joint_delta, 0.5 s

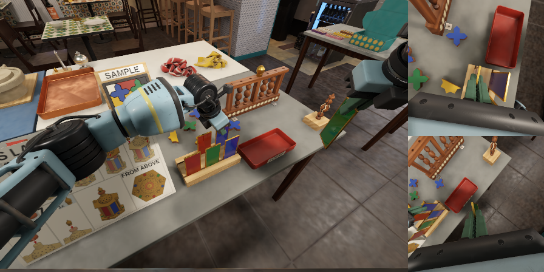R joints 141 66 -101 119 -92 88 63, 480 -331 313, 38 -7 -92, -17 -98 1, 3. L joints 97 6 -76 67 -108 70 -3, 602 -65 122, 20 -36 -91, -88 -48 0, 3. Torso joints 443. Base. Head 0 47. Camera 172 0 556, 68 0 -73, 0 -100 0

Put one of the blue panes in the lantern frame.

R514557523598516534540497 L594499543529537590584497 B500500500
